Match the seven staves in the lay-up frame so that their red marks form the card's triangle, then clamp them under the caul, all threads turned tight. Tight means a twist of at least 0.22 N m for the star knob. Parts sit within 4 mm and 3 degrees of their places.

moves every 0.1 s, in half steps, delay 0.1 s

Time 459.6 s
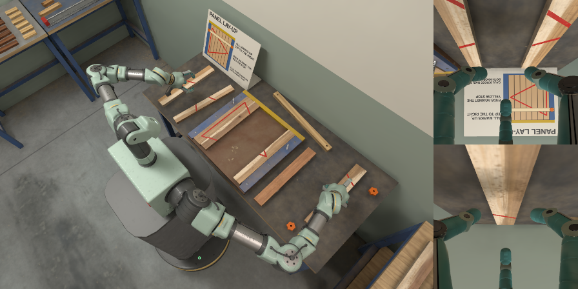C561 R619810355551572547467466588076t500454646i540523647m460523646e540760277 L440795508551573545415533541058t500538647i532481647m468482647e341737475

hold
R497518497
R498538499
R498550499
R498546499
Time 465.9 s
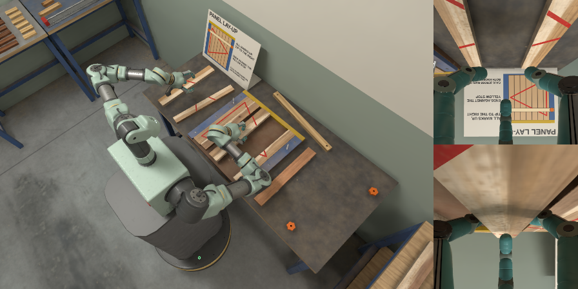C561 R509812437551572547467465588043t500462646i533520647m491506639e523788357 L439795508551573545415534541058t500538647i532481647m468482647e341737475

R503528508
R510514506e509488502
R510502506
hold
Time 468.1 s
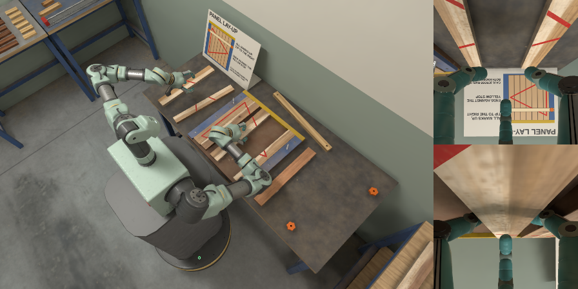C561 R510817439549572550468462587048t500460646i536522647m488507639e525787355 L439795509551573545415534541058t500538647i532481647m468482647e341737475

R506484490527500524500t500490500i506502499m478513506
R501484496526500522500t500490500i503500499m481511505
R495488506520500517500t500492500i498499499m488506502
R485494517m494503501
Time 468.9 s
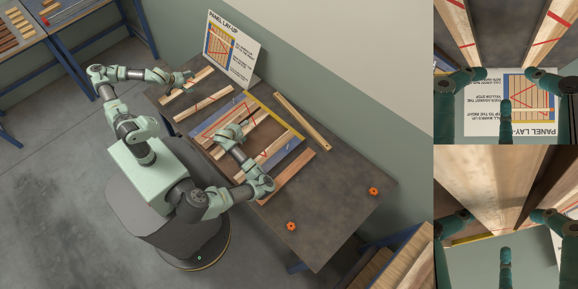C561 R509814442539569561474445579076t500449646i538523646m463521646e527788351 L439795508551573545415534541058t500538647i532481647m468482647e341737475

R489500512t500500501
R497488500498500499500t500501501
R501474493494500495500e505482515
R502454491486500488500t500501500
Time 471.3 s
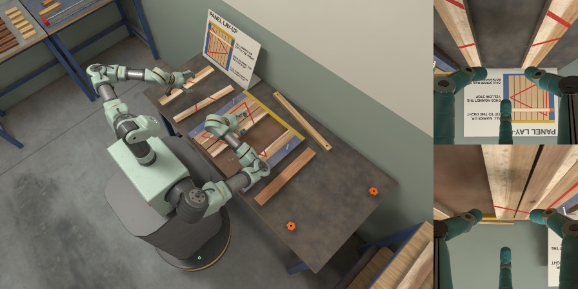C561 R509801441551572548467465588070t500457646i537522646m463521646e525781362 L439795509551573545415534541058t500538647i532481647m468482647e341737475

R607516376t500510499i488493498m512493498
R611516374499502502500t500497501i504502501m495503501
R608516374499502502500m495503501
R610512375499502502500
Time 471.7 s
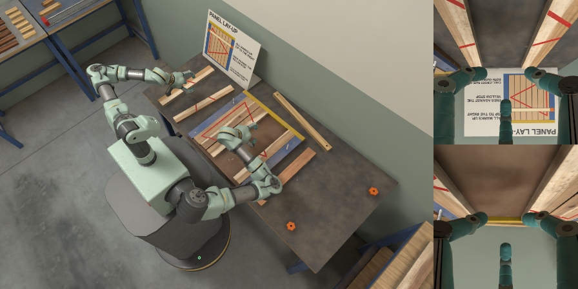C561 R526804423550573547468466588056t500463646i531518646m470517646e537781338 L440795508551573545415534542058t500538647i532481647m468482647e341737475

R610508375
R608506377499502502500
R606506377
R599510385
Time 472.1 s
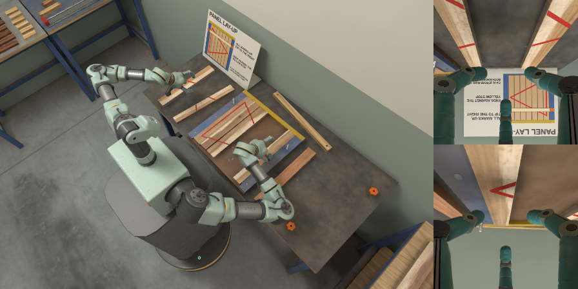C561 R541806406550573546469466589066t500459646i535520646m464520647e542777318 L439795509551573545415534541058t500538647i532481647m468482647e341737475

R594516391497500500500
R590522398
R583524405
R561518431
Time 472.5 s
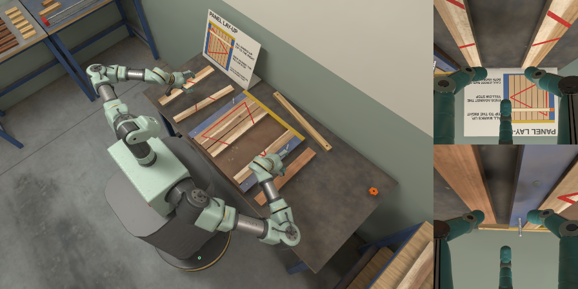C561 R556808389550574545469467589066t500459646i536520646m464520647e543770294 L439795508551573545415534541058t500538647i532481647m468482647e341737475

hold
R513502482
hold
R500498497500502500500
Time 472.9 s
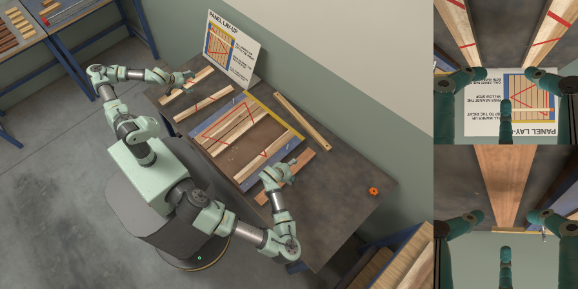C561 R564811380550574545469467589066t500459646i536520646m464520647e541766284 L440795508551573545415533541058t500538647i532481647m468482647e341737475

hold
hold
hold
hold
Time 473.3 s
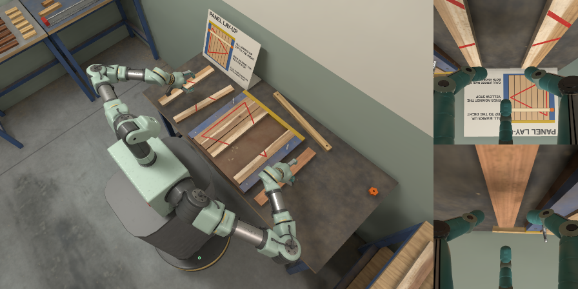C561 R564811380550574544470467590066t500459646i536520646m464520647e541766284 L440795508551573545415534541058t500538647i532481647m468482647e341737475

hold
hold
R499498502
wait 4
R498520499
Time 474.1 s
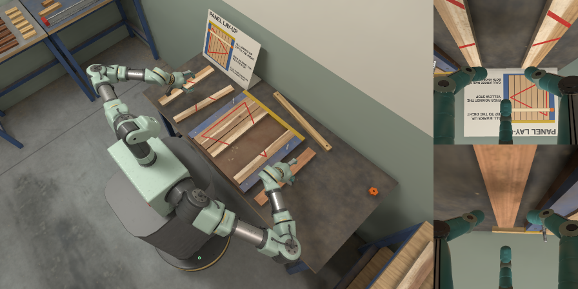C561 R564811381550574544470467590066t500459646i536520646m464520647e541767284 L440795508551573545415534541058t500538647i532481647m468482647e341737475

R498540499502500501500
R497550497
R497548497
R500540497
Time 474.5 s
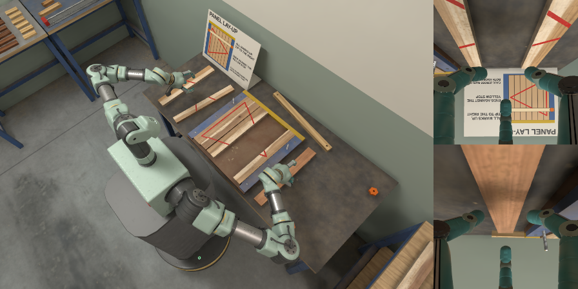C561 R564816381550574544470467589066t500459646i536520646m464521647e540769284 L440795508551573545415534541058t500538647i532481647m468482647e341737475

R498534499
R498522499
hold
hold
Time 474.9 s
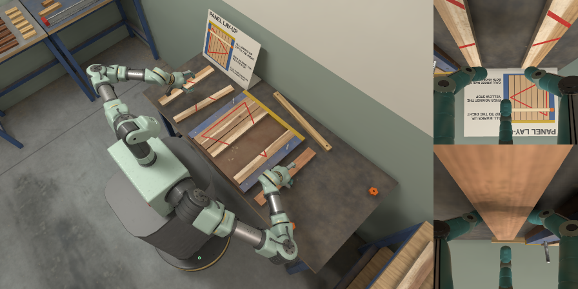C561 R564822381550574545470466589066t500459646i536520646m464521647e539771284 L440795508551573545415534541058t500538647i532481647m468482647e341737475

R498500499
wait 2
Rt500508500i493496500m507496500
Rt500511500i490494500m510494500
R498500499t500511500i490494500m511494500
Rt500502499i497498499m503498499
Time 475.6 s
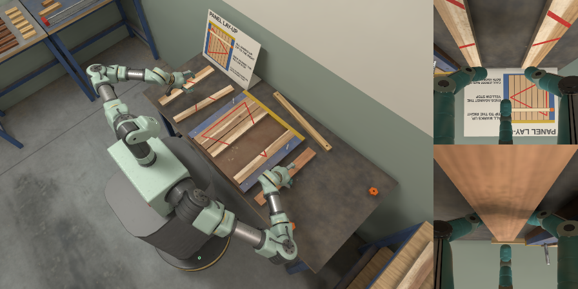C561 R563822381550574544470467589054t500465647i531519647m471517647e538772284 L440795508551573545415534541058t500538647i532481647m468482647e341737475

Rt500508497i488491495m509495496
Rt500516494i479485490m517490491
R500498497t500518493i477484489m518490491
R500498497t500521493i476482489m515491493
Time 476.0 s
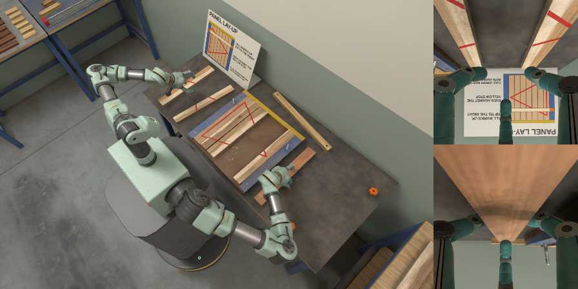C561 R563822381550574544470467589045t500466646i529519646m480511643e538772284 L440795508551573545415534541058t500538647i532481647m468482647e341737475

Rt500521493i479480490m508496497
Rt500521493i482477490m503498500
R498492499i484475490m500500501
R498486499e507488504
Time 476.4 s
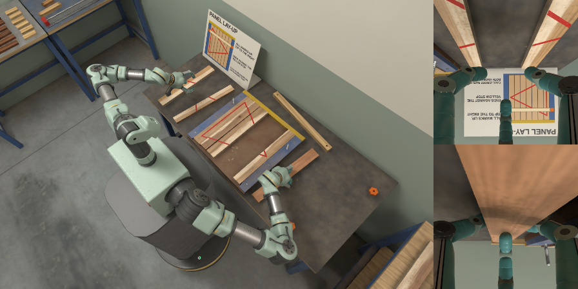C561 R564823381550574545470467589032t500467646i523523645m494503637e538772284 L440795508551573545415534541058t500538647i532481647m468482647e341737475

R498470499i485473490
R500450497
R498428499
R498408499
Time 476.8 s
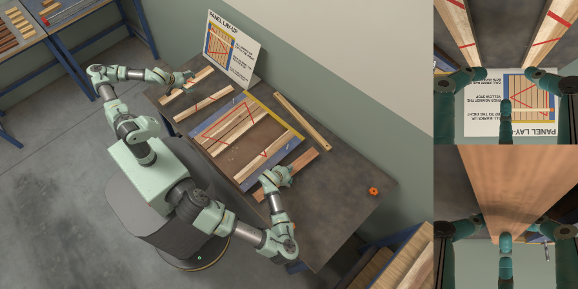C561 R564818381550574545470466589033t500467646i524521646m494504638e540768284 L440795508551573545415533541058t500538647i532481647m468482647e341737475

R498394499i484473489
R500386497
R498402499
R498434499i485473489
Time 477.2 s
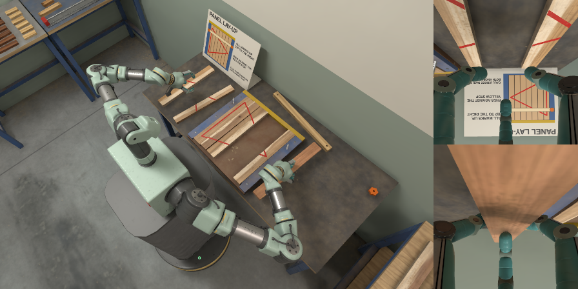C561 R564803381550574545470466589033t500467646i525521646m494504638e543761285 L440795508551573545415534541058t500538647i532481647m468482647e341737475

hold
hold
hold
hold
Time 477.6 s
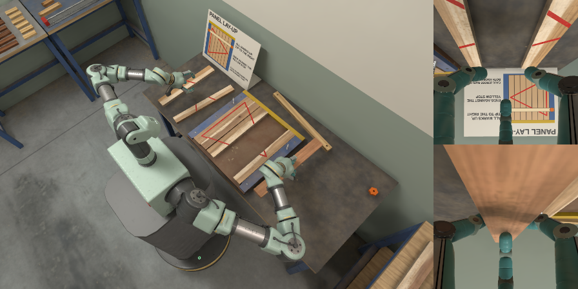C561 R564797381550574545470466589033t500466646i526520646m494504638e544760285 L440795508551573545415534541058t500538647i532481647m468482647e341737475

R488460514509498508500 L518474489509520505500t500503500i503498500m496498500
R479422530517498515500t499521492i485473489 L536452481518540510500t500504500i504498500m496497500
R470390543524496521500 L552432474526556515500
R468378549526496522500 L556428472529564518500
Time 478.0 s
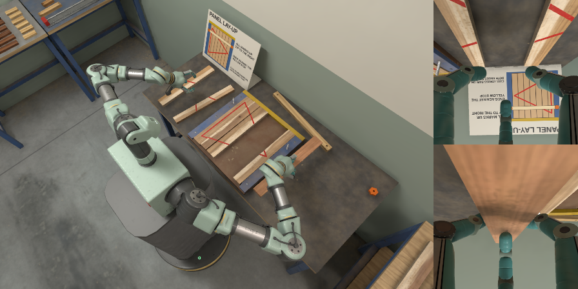C561 R562793382547574547471463588033t500466646i527520646m494504638e544758285 L442792507553573543418530549063t500540647i534480647m466480647e341737475

R466376550527496524500 L559426472529566518500
R465376552529496525500 L559424472529566518500m499500500
R464380553530496526500 L559424472529566518500
R461388556532496528500 L559424469531566516500
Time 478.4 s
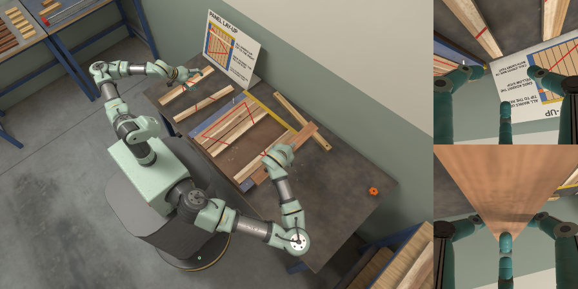C561 R557775391537572558475447581034t500466646i529518647m494504638e547752290 L451781503559572535438513577066t500541647i536479647m464479647e346736478

R457402564535496530500 L559424469531568516500
R452420572538496533500 L560424471531566516500
R448436580539496537500 L562424469528564514500
R443448586542496540500 L565426469525560508500
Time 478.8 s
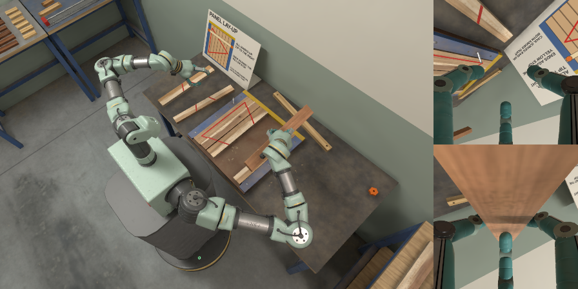C561 R551759401525566571483431570034t500466646i529518647m494504638e550748296 L461770499564573525469495595067t500541647i536479647m464479647e353734481

R443454589544496541500 L569430467517554496500
R440458589544496541500 L574436464507548483500
R440458589545496540500 L581442462495540469500e542500513
R439460590545496542500 L587446459488534460500
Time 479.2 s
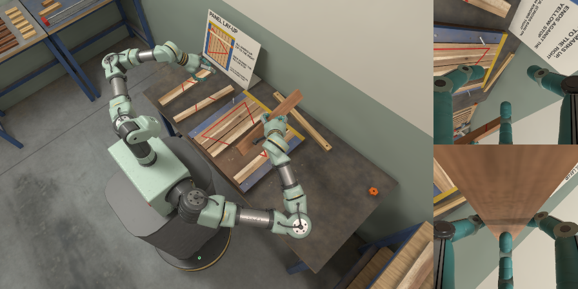C561 R542751416511552585499415552034t500466646i529518647m494504638e550753305 L472759494569572512499484599067t500541647i536479647m464479647e362732485

R439460593545496542500 L591448457481530452500
R439460593545496542500 L591448457478528449500
R438460595545496542500e460594600 L594450457477528448500
R437462593545496542500 L592450459477528448500
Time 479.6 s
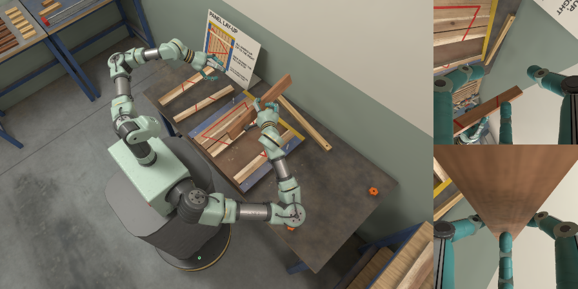C561 R532745431499531595519407531034t500466646i529518647m494504638e548764317 L486751487584554493514490599067t500541647i536479647m464479647e368734486

R435462595545496542500 L594450457477528448500
R440464589542496540500 L594450457477528448500
R454472564532498528500 L595450456477528448500
L591454457480526450500
